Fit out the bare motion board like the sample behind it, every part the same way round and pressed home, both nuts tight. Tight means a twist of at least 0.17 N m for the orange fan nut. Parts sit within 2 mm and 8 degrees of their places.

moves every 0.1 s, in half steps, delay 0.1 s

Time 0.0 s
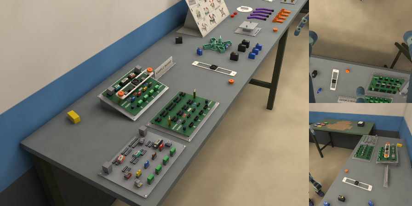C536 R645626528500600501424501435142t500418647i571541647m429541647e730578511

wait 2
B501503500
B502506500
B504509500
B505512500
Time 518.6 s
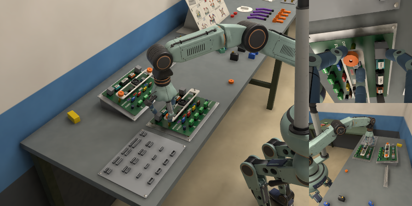C536 R502689500505600506464496593056t500468648i533537648m478513646e580624526

Rt500514496i474461488
Rt500515495i473459486
Rt500513496i488469493m504498499
R509508495498496494500t500520493i481470490m516490493
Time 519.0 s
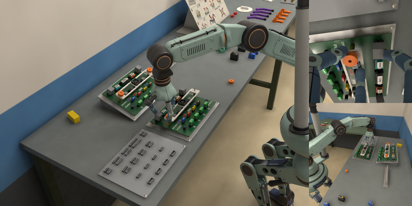C536 R502689500505600507465495593054t500468648i531535648m478513646e580624526

R509508495498494494500t500530486i468464481m528483482
R507506496498490494500t500539479i458458471m534480473
R509506498498478494500t500539478i457456469m524486479
R510504500494440492500t500535480i460456471m509494493
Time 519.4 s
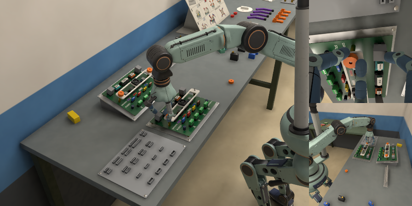C536 R501689499505600507461496592040t500473646i527539646m507496628e580624526

R513502503492402491500t500531483i466454476m494503509
R515502503493384488500t500528487i475457483m487508515
R514498520494380489500t500495502i517500509m466520521
R507496533494380489500t500488504i520509513m468522520
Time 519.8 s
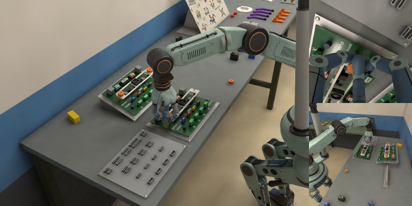C536 R502690493506600505412503547006t500485643i502507634m508492628e580625524

R506496539495382491500t500485505i518507510m470521517
R501504517492380494500t500494501i509503504m466519516
R498512501494382492500t500500499i504500501m466518514
R498512501494384492500t500502499m463519513
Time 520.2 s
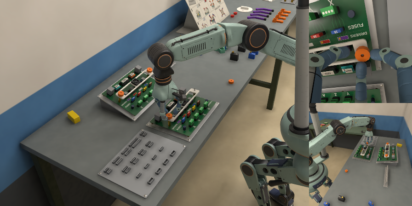C536 R503688499506600505407508464031t500471648i522514647m488508642e581623526

R500504503492386494500i501498500m492504502
R501500502493386495500m501502500
R500502500492386494500t500501500i499495499m505500500
R503502500492386494500i500493499m506499499
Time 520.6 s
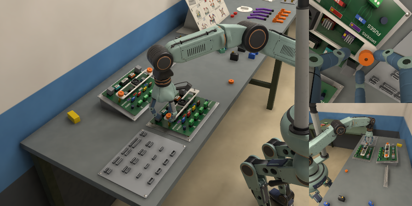C536 R503689498506600506468508406044t500473647i521522647m471516648e580624526

R505500503492386494500t500502499i502488499m504498498
R505500506492386494500t500507498i498482498m510494496
R502498509495386494500t500500501i510488502m502498499
R503496513493384495500t500498501i516486504m500500501
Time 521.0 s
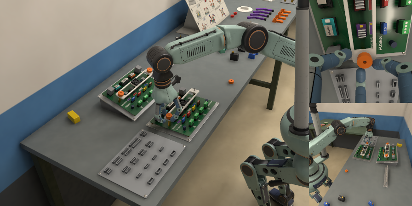C536 R503690497507600505549501413034t500477645i506528643m479512645e580624525

R502496512492386494500i520486504
R500498503492386494500i511492501
R502500499493396495500i502499500
R503498500496438498500i498501500
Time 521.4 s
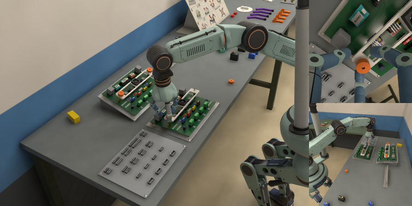C536 R503689499507600506598494479039t500474647i526511647m475512647e580624526

R501498502499478498500i497502500m504502499
Rm505503499
Rm506503499
R503498500500500503500m507503499
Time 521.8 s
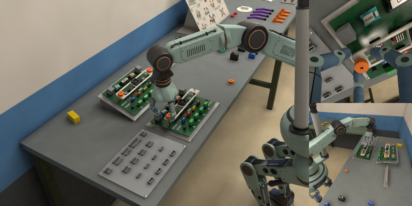C536 R503689498507600506600493498039t500474647i523513647m473510647e580624526

R505498496497500505500m507504499
R509496492496502508500m508504499
R509494492495502509500m507505499
R509494492494500508500m507506499
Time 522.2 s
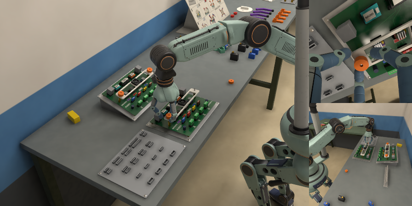C536 R504689497503600504600497498037t500474647i523513647m477513647e583620527

R505496496m502502499
Rm497499500
Rm496497501
Rm496498501
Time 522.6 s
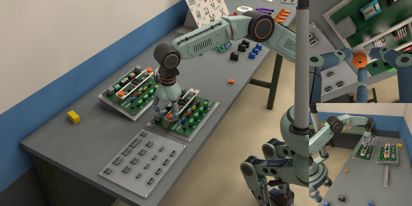C536 R505688497500600501600500498036t500474647i523513647m480515646e585616528

hold
hold
R500500497
hold
hold
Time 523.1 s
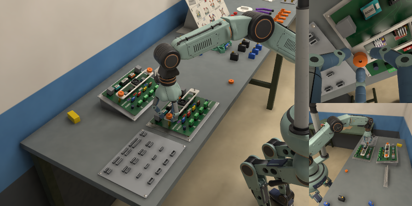C536 R505688496500600501600500498037t500474647i523513647m477513647e585616528

Rt500501500i499500500m501499500
Rt500505500i496498500m504497500
hold
R500500500501502502500t500505500i496498500m504497500
Rt500505500i496498500m505498500
R500500500500504500500t500505500i496498500m505498500
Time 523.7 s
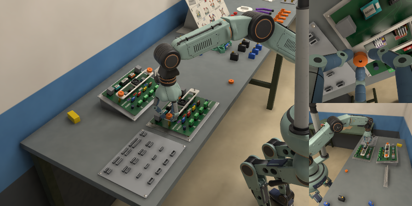C536 R505688496500600502600500497028t500479647i520511647m481511647e585616528

R500500500500508500500t500503500i496498500m505498500
R500500500500510500500t500499500i496497500m505497500
R500500500500510500500t500506497i494496497m506496497
R500500500500512500500t500517492i482490489m517489489
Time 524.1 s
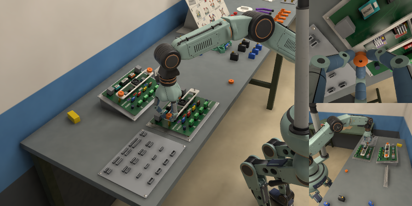C536 R505688496499600502600501492022t500481647i517510647m485509647e585616528

R500500500500512500500t500526486i471485479m527484479
R500500500500510500500t500527484i469483476m530482476
R501498502500510500500m529481477
R501498502500512500500m528481477
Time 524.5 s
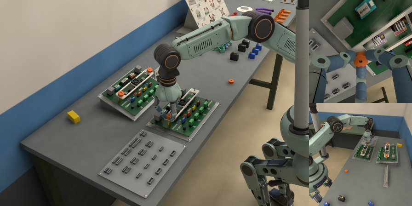C536 R505688496500600502599501484018t500483646i516508646m488509646e585616528

R501498502500512500500i468485477
R501498502500512500500t500525485m527480477
R501498502500512500500
R501498502500512500500
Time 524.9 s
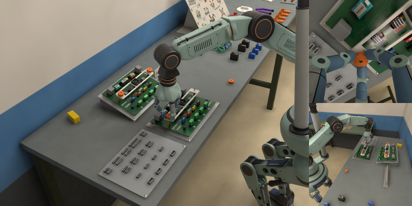C536 R505688496500600502597501476018t500483646i517507646m488510646e585616528

R501498502500512500500i467487477m526478478
R501498502500512500500
R501498502500512500500
R501498502500512500500i466488477m524477478
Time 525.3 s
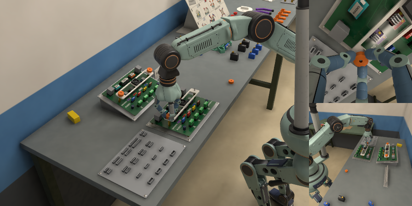C536 R505688496499600502595501469018t500483646i517506646m489510646e585616528

R503498503500512500500
Ri465490477m523476478
hold
hold
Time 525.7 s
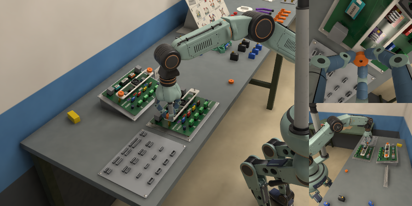C536 R505688496499600502592501462018t500483646i518506646m489511645e585616528

Rt500514494i481493491m514488491
Rt500499500i500499500m501500500
Rt500498500i502501500m498501500
Rt500496500i503502500m496502500
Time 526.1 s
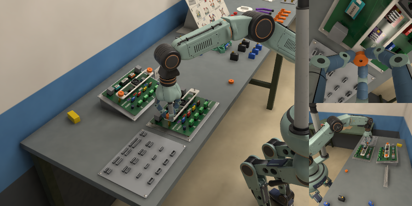C536 R505688496499600502592501462020t500482647i519505647m489511646e585616528

Rt500493500i506506500m491503500
R500500500500502500500t500492499i504506500m489503500
Rt500495500i502505500m491501500
Ri500503500m496500500
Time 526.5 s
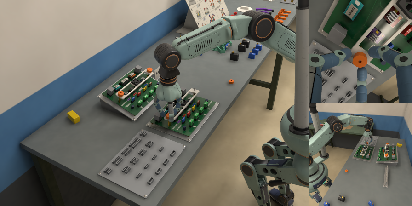C536 R505688496499600502592501461036t500473646i524511646m479515646e585615528

R501486502
R504464505i500501500m500499500
R521450522500504500500
R546452550500512500500
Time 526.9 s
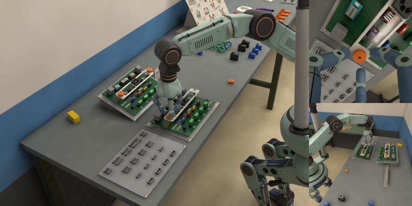C536 R506683497499600502592501460038t500473647i523513646m477514646e586614529

R568460576500518500500
R581472589500520500500
R585482593500520500500
R585488593502520499500
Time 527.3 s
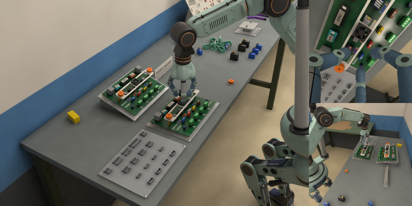C536 R521676514499600501586502448038t500473647i523513646m477514646e600598540

R585492593502520499500
R564498571502516499500
R530500533
hold
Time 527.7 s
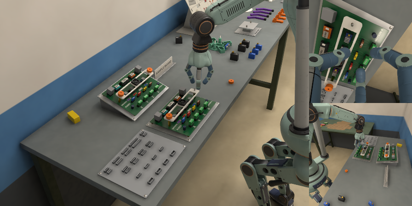C536 R537674531498600502578502438038t500473647i523513646m477514646e617587551

hold
R500500500
hold
R500496510500502500500
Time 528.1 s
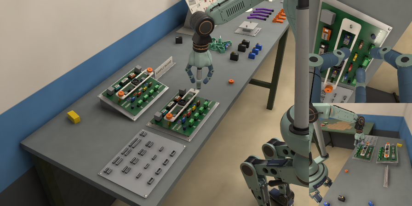C536 R537674531499600502579502438038t500473647i523513646m477514646e618587552

R502486524500506500500
R510486549499510498500
R523494575498516501500
R540504589498520501500
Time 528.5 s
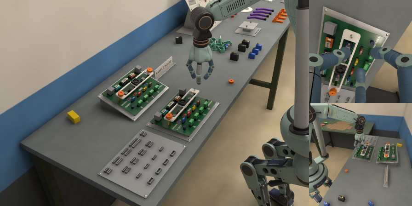C536 R538672539499600502575501434038t500473647i523513646m477514646e620586554

R559508594500520500500
R572514591502518499500
R582518583502516499500
R587524573500514500500
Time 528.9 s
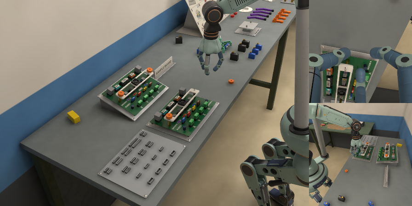C536 R552675559499600501564501423038t500473647i523513646m477514646e632582559

R592530567500514500500
R589538561502514499500
R582546552502512499500
R563552539502510499500
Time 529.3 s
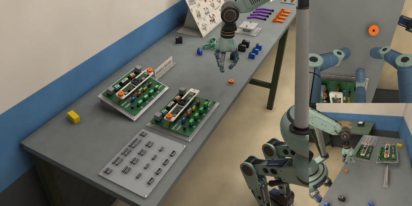C536 R572682573499600500556501417038t500473647i523513646m477514646e647578560

R539552522
R516540510
R505520503
hold
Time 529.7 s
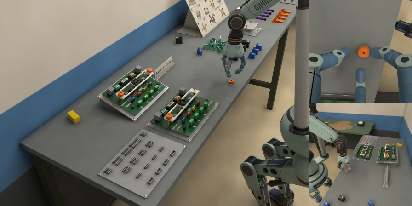C536 R579692578499600501553501415038t500473647i523513646m477514646e648578559

hold
hold
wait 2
R498500501
hold
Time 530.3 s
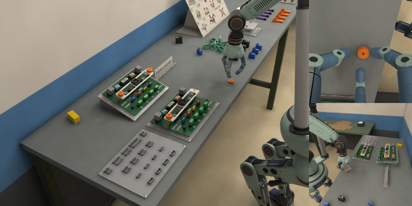C536 R579692577499600501553501415038t500473647i523513646m477514646e648578559

hold
hold
R501520492502504499500
R503540485502506499500
R503544487
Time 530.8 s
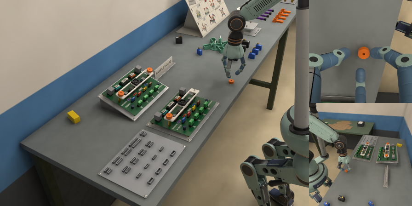C536 R579694577500600501552501415038t500473647i523513646m477514646e647578560

R502536493499502498500
R500518497
R500506500
hold
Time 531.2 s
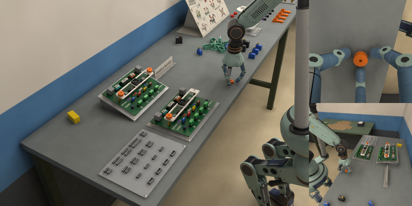C536 R579701575501600501551500414038t500473647i523513646m477514646e642579561

hold
Rt500505500i496498500m503498500
hold
Rt500505500i496498500m503498500
Rt500505500i496498500m503498500
